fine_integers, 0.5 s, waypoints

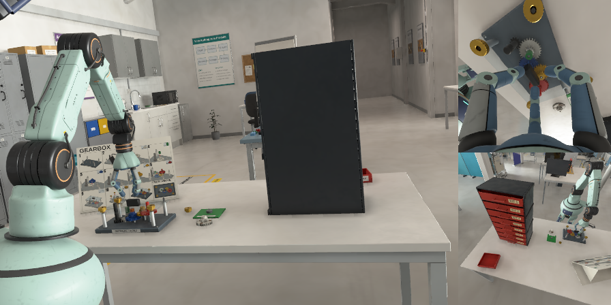R 391 254 124, -1 0 -100, 83 -55 -1, 39, tips 0 -28 146, 24 14 147, -23 14 147. Base. Camera -524 -1008 472, 75 64 -16, 63 -77 -12
39109,25443,12417,-27646,-14879,127,3941,0,-2765,14631,2431,1374,14661,-2348,1440,14660,0,0,0

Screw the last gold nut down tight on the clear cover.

50144,19532,11585,-19625,-24622,78,3920,0,-2724,14663,2438,1387,14656,-2404,1533,14680,-10,-8,0
